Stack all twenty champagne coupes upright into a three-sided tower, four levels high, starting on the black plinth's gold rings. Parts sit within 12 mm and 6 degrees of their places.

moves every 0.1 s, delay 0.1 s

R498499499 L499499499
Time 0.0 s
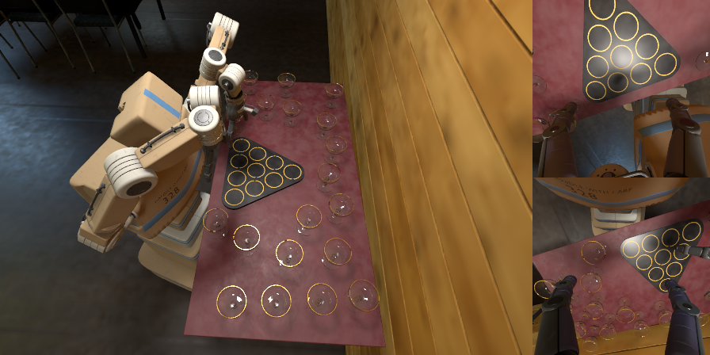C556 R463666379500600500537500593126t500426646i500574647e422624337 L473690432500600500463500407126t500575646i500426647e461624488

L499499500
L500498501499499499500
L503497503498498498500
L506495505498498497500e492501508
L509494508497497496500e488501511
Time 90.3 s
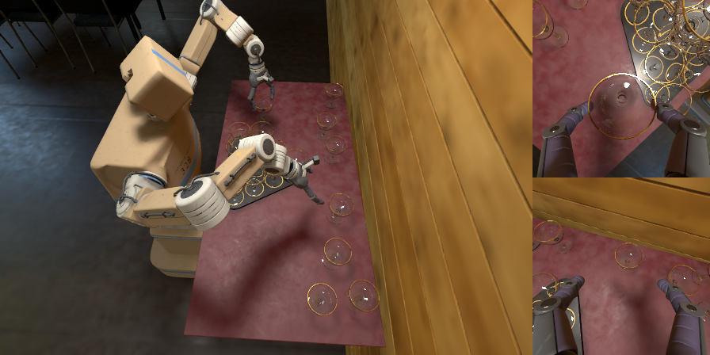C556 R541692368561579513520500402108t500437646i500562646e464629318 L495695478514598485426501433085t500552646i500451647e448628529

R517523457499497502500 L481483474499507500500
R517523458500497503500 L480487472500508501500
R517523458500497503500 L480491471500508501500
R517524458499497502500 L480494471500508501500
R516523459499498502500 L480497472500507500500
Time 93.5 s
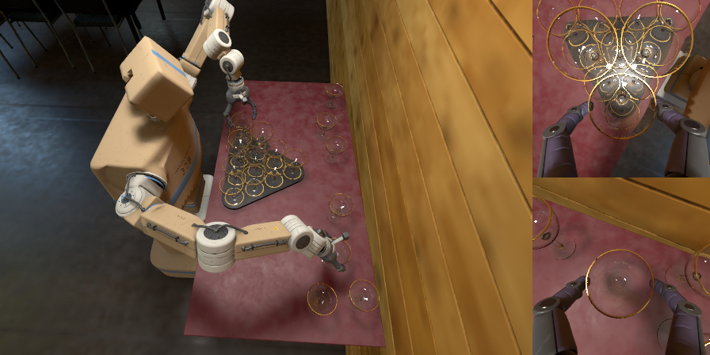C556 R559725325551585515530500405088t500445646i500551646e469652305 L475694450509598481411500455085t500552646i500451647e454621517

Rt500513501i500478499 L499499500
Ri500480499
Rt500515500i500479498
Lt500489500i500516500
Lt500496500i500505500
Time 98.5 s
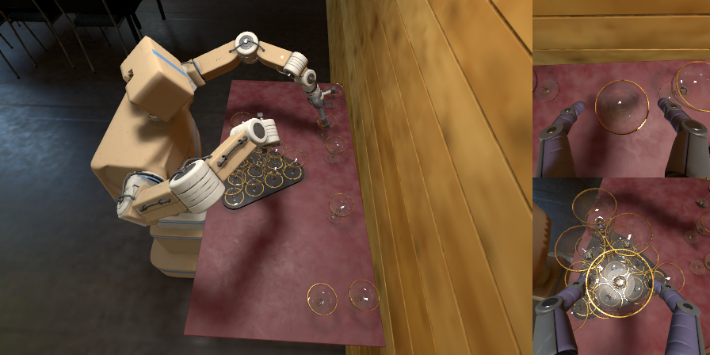C556 R495688411494585553599500512085t500447646i500549647e461622327 L569717481553585498495500400107t500562646i500438647e480648502

R498508499 L499512498i500504500
R499509499 L499514498t500498500i500505500
R499508498 L498512499
R498507499 L498508499t500503500i500505500
R498505499 L498505499i500505500
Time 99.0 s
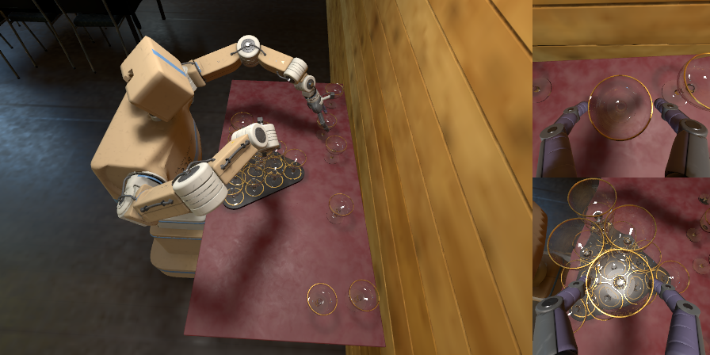C556 R495693411494585553599500512085t500447646i500549647e462624327 L569724481553585497495500400095t500557646i500445647e481651502

R499504499 Li500505500
R499502499 Lt500498500i500502500
R499501499 Lt500492500i500507500
R499500499 Lt500486500i500515500
L499498500t500485500i500520499
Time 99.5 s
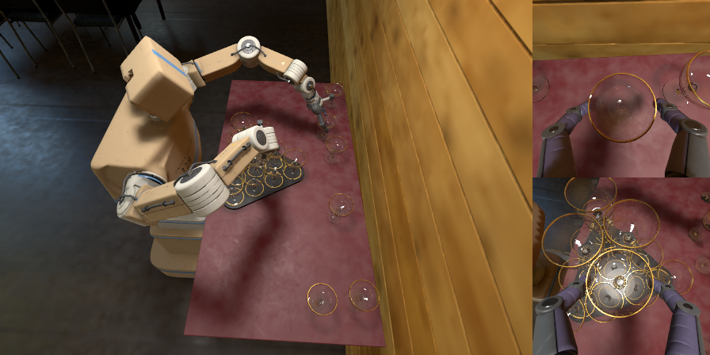C556 R495695411494585553599500512085t500447646i500549647e463625327 L569725480553585497495500400087t500555646i500451647e482652502

hold
Lt500486500i500520499
Lt500485499i500520498
Rt500507500i500489500 Lt500485500
Rt500501500i500500501 L498497499
Rt500498500i500502500
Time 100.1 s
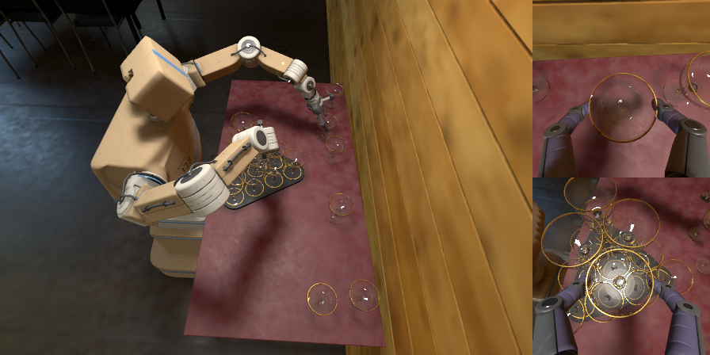C556 R495695411494585553599500512086t500446646i500549647e463625327 L569725481553585497495500400083t500553646i500453647e482652502

Rt500496500i500504500
Rt500490500i500511500
Rt500490500i500512500
R499497496t500496500i500508500 L499496499
R500493490500501500500 L498493499
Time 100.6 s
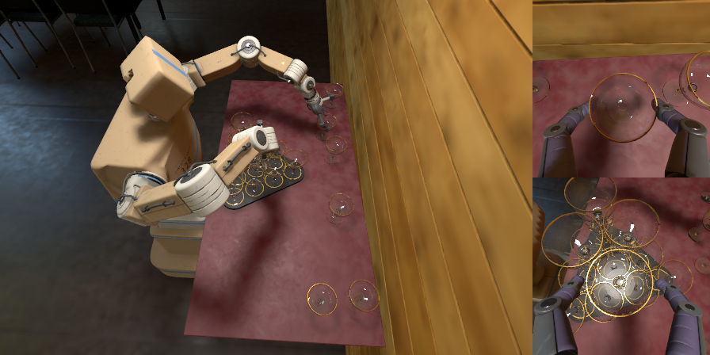C556 R495695411494585553599500512109t500435646i500561647e463625327 L569725480553585497495500400083t500553646i500453647e482652502

R503489479500504500500 L497487498
R506486469500508500500t500501500 L496482497
R509488461500513500500 L493477494
R511491457499516500500 L489473490
R513494456499518500500 L486472486
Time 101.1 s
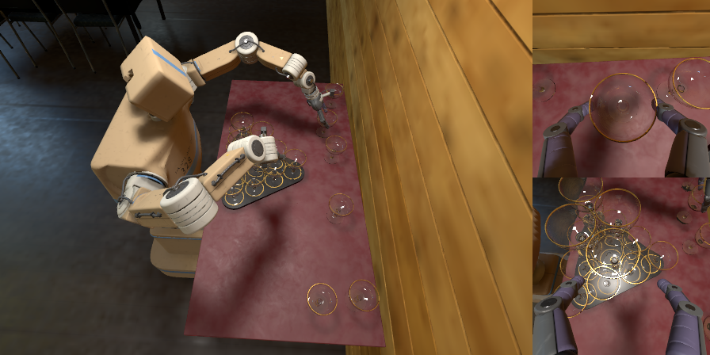C556 R499690396502585553600500497108t500437646i500562647e458623316 L568717479553585497495500400083t500553646i500453647e480648502

R513497458500519500500 L483474483
R514500458500519500500 L480476481
R514502458499519500500 L479478479
R515503458499519500500 L478479478
R515505458499518500500 L478481478500499501500
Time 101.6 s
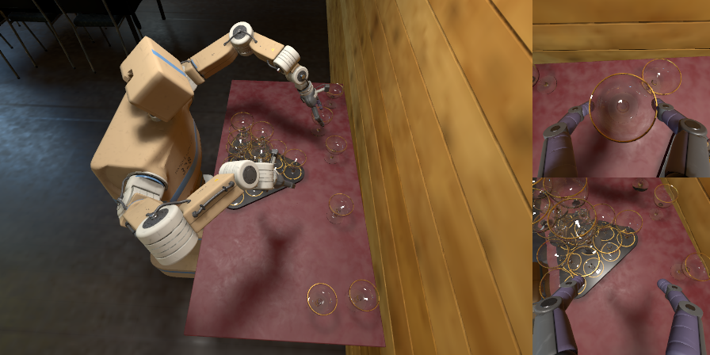C556 R507689373520585549593500463108t500437646i500562647e449625301 L558705469553584497495500400083t500553646i500453647e477639502

R516507455499519500500 L477482478
R517509454499519500500 L477483478
R518510453500519500500 L476483478
R518512454500519499500 L477485478
R518513454499519499500 L477486477e495487487
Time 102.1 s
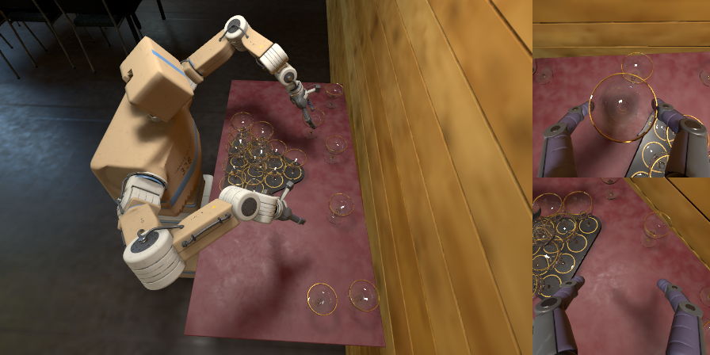C556 R517695348535585540574501433108t500438646i500562647e444630291 L546696457553585498496500400083t500553646i500453647e474632499

R518514453499519500500 L476486476e492482484
R518514454499519500500e503519489 L476486477e491482484
R517515455499519499500 L476488477e492486484
R517515456499519499500 L476490476e490485482
R517514458499519500500 L476491477e490486482
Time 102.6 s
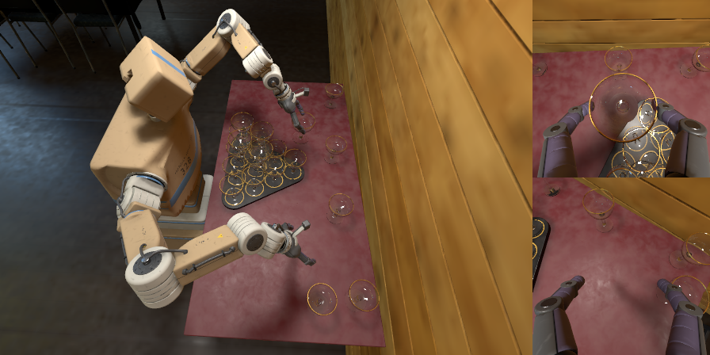C556 R528704322547585525546500411108t500438646i500562647e443638285 L534690444553585498495500400083t500553646i500453647e469623491

R516514459499519500500 L475492477e493490483
R516515460499519499500e510516498 L475494476e495493482
R516515461500518499500 L476496477e496495482
R515515462500518499500 L476498477e494494481
R513512468499516499500 L480499480e491492482
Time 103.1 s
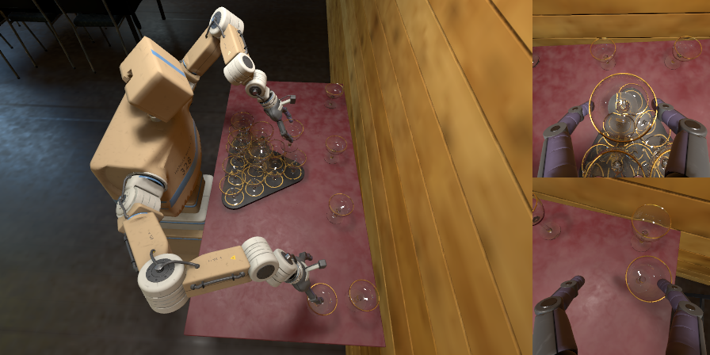C556 R537713298552585508513501401108t500438646i500562647e446645283 L521687430553585498496500400083t500553646i500453647e464617482

R510509475499513500500 L484499485e492493484
R507506483499509500500 L488500490e496497489
R504503491499505499500 L493499494
R501501497 L496499498
hold
